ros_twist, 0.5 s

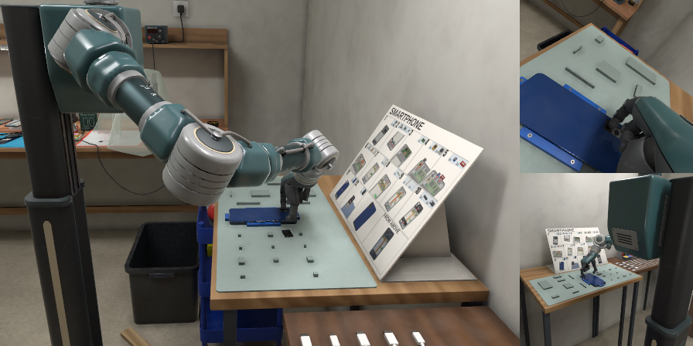R 460 -55 868, -11 0 -99, -4 100 1, 39, tips 16 12 112, 15 87 118, 6 44 65, -10 42 58, -22 41 52. Base. Camera 308 -979 1306, 9 94 -33, 100 -8 2

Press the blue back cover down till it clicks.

twist: {linear: {x: -0.088, y: -0.033, z: 0.017}, angular: {x: -0.23, y: 0.04, z: 0.00}}
gripper: {position: 0.039}
thumb: {thumb_x: -0.001, thumb_y: -0.002, thumb_z: 0.002}
index: {index_x: 0.002, index_y: -0.013, index_z: -0.008}
middle: {middle_x: 0.000, middle_y: 0.000, middle_z: 0.011}
ring: {ring_x: 0.000, ring_y: -0.002, ring_z: 0.010}
little: {little_x: 0.000, little_y: -0.002, little_z: 0.009}
cmd_vel: {linear: {x: 0.000, y: 0.000}, angular: {z: 0.000}}
